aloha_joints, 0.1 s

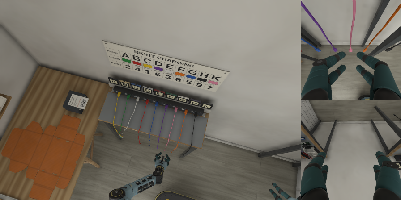R joints 26 76 22 132 -92 109 128, 390 -349 1056, 57 0 -82, 0 100 0, 112, tips 19 -66 131, 19 66 131, -19 66 131, -19 -66 131. L joints 9 53 -60 102 -12 -42 172, 439 255 548, 67 -1 -74, -1 -100 1, 25, tips 19 21 131, 19 -21 131, -19 -21 131, -19 21 131. Torso joints 568. Base. Camera 267 294 2227, 32 10 -94, 28 -96 0
[0.150, 0.931, -1.046, 1.774, -0.216, -0.728, 2.999, 0.22, 0.019, 0.021, 0.131, 0.019, -0.021, 0.131, -0.019, -0.021, 0.131, -0.019, 0.021, 0.131, 0.456, 1.327, 0.385, 2.306, -1.601, 1.899, 2.237, 1.00, 0.019, -0.066, 0.131, 0.019, 0.066, 0.131, -0.019, 0.066, 0.131, -0.019, -0.066, 0.131, 0.568, 0.000, 0.000, 0.000]

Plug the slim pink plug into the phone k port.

[0.026, 0.793, -0.910, 1.604, -0.422, -0.619, 3.037, 0.22, 0.019, 0.021, 0.131, 0.019, -0.020, 0.131, -0.019, -0.021, 0.132, -0.019, 0.021, 0.131, 0.456, 1.327, 0.385, 2.307, -1.602, 1.899, 2.237, 1.00, 0.019, -0.066, 0.131, 0.019, 0.066, 0.131, -0.019, 0.066, 0.131, -0.019, -0.066, 0.131, 0.568, 0.000, 0.000, 0.000]
